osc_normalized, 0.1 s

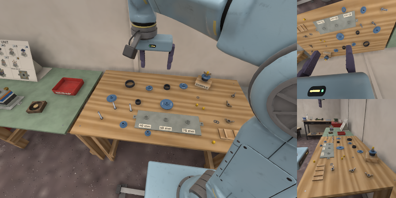R 363 250 426, 0 0 -100, 0 100 0, 72. Base. Camera 17 196 652, 65 8 -76, 12 -99 0

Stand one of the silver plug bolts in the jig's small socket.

[0.000, 0.000, 0.000, 0.000, 0.000, 0.000, -1.00, 0.000, 0.030, 0.000]
